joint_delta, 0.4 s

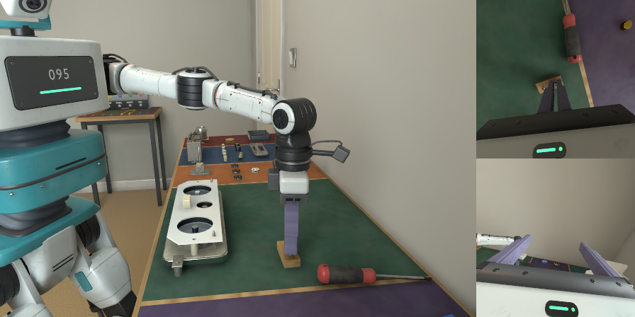R joints 41 54 26 139 -103 83 17, 428 -273 496, 91 41 -7, 42 -90 11, 128. L joints 84 -5 -92 26 89 -84 -134, 621 57 38, 0 0 -100, 26 -96 0, 8. Torso joints 336. Base. Camera 737 -504 395, -35 89 -29, 93 36 -3

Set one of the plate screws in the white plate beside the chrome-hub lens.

R495497504503499501498500 L546556499637521465579493 T502 B500500500
